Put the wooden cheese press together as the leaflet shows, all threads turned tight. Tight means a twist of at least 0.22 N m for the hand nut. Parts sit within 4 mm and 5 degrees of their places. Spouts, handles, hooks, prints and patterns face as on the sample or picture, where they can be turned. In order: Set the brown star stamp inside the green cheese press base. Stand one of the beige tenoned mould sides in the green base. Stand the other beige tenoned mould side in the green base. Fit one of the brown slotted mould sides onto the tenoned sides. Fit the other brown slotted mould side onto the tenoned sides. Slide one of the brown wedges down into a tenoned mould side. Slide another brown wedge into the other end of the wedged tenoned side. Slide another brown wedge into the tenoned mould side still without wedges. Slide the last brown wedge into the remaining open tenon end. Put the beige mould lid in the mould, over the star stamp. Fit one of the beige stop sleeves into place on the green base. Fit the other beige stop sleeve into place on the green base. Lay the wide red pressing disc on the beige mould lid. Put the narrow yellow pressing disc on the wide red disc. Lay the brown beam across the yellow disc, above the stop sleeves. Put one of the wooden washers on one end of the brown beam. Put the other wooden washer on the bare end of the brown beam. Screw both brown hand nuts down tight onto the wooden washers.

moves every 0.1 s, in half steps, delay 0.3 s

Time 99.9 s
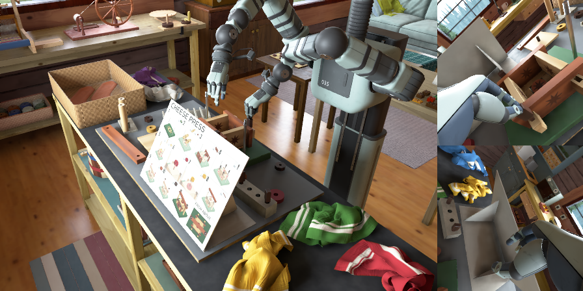C533 R502625511500600500465500406023t513515604i513564605m506537562r492534556e541556596 L531660551488598515585502553000t513465604i514458605m506463554r492465549e584579510

L504538499t501491497i501507497
L502546500t500492497m500500501r500500501e484536500
L502536498t500491496m500500502e485532497
L502522498t500489496i500507497m500500501
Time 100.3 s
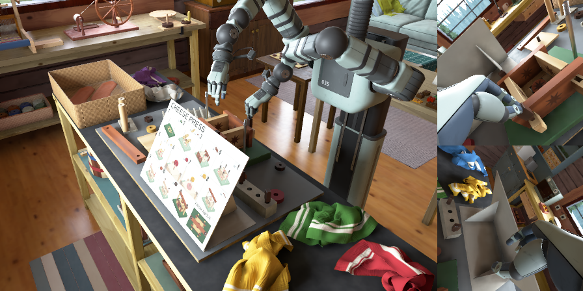C533 R503625511500600500465500406023t513515604i513564605m506537562r492534556e541556596 L531662551487598515585503553000t513466605i516459605m506462553r492464547e583580510

L502508500t501487496i501508497
L502494500t501486495i501508496m500500499r500500499
L500482498
L502472500t501489497i499508497
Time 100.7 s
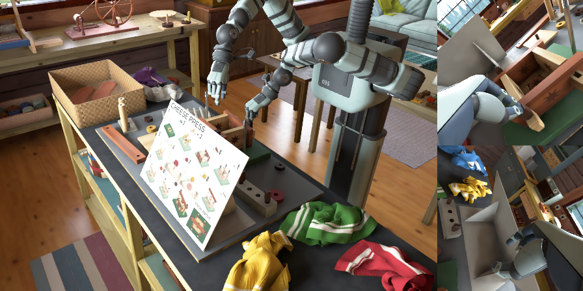C533 R503625511500600500465500406023t513515604i513564605m506537562r492534556e541556596 L531664551487598515585503553000t513468605i515461604m506462555r492464548e582583510

L504474501t501487496i498511495m500500499e511480502
Lr500499500
L504496499
Li496506497
